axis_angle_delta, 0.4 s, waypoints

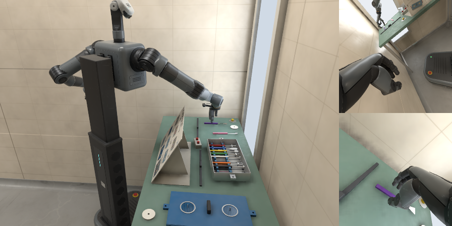R 640 -239 40, -1 1 -100, 77 64 0, 35, tips 17 21 124, 26 73 125, 6 73 125, -13 40 66. L 113 378 65, 0 0 -100, -71 71 0, 19, tips 17 -29 123, 25 -65 124, 6 -64 124, -13 -40 67. Base. Camera -716 -1175 810, 64 65 -40, 71 -70 -1

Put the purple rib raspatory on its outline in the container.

right position: 0.1 0.1 -0.2; gripper: 3.6; thumb: 0.0 0.0 0.0; index: 0.0 0.0 0.0; middle: 0.0 0.0 0.0; ring: 0.0 0.0 0.0
left position: 0.0 0.0 0.0; gripper: 1.9; thumb: 0.1 0.0 0.0; index: 0.0 0.0 0.0; middle: 0.0 0.0 0.0; ring: 0.0 0.0 0.0
base: 0.0 0.0 0.0
